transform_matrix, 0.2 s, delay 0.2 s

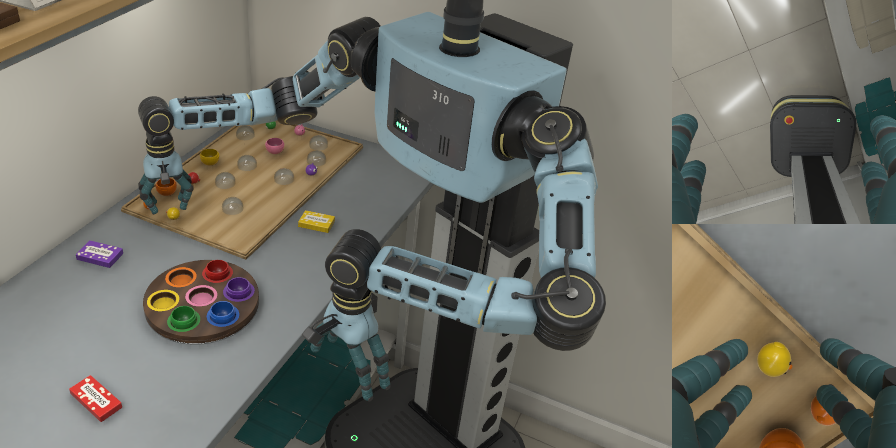R 366 -543 59, 0 1 -100, 91 -40 0, 48, tips 19 -32 131, 19 32 131, -19 32 131, -19 -32 131. L 411 150 135, 0 0 -100, 0 -100 0, 112, tips 19 66 131, 19 -66 131, -19 -66 131, -19 66 131. Base. Camera 986 787 1051, -52 -61 -59, -77 64 2
right matrix: 0.403 0.915 0.003 0.366 0.915 -0.403 0.010 -0.543 0.011 -0.001 -1.000 0.059; gripper: 0.048; thumb: 0.019 -0.032 0.131; index: 0.019 0.032 0.131; middle: -0.019 0.032 0.131; ring: -0.019 -0.032 0.131
left matrix: 1.000 0.000 -0.002 0.411 0.000 -1.000 0.000 0.150 -0.002 0.000 -1.000 0.135; gripper: 0.112; thumb: 0.019 0.066 0.131; index: 0.019 -0.066 0.131; middle: -0.019 -0.066 0.131; ring: -0.019 0.066 0.131
base: 0.000 0.000 0.000

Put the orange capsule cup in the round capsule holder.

right matrix: 0.385 0.923 0.002 0.321 0.923 -0.385 0.003 -0.635 0.003 0.001 -1.000 0.058; index: 0.019 0.033 0.131
left matrix: 1.000 0.000 -0.001 0.411 0.000 -1.000 0.000 0.150 -0.001 0.000 -1.000 0.135
